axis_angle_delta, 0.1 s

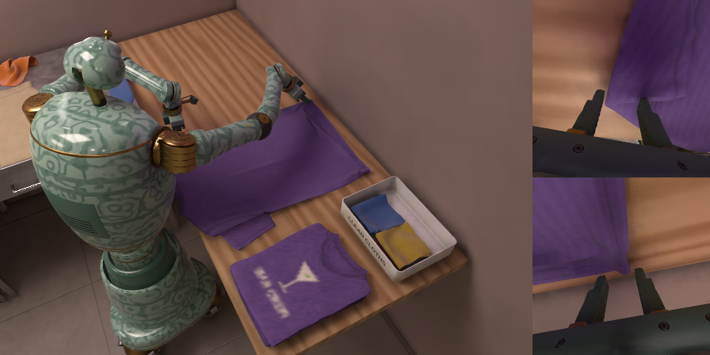R 756 -399 845, 48 -38 -79, 62 78 0, 36. L 393 -16 836, 0 1 -100, -74 -67 0, 44. Base. Camera -568 -813 1984, 59 27 -77, 38 -93 -3

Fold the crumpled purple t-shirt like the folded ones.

right position: 0.4 -0.4 -1.0; rotation: 0.02 -0.99 0.14 0.1
left position: 0.0 0.0 -1.1
base: 0.0 0.0 0.0
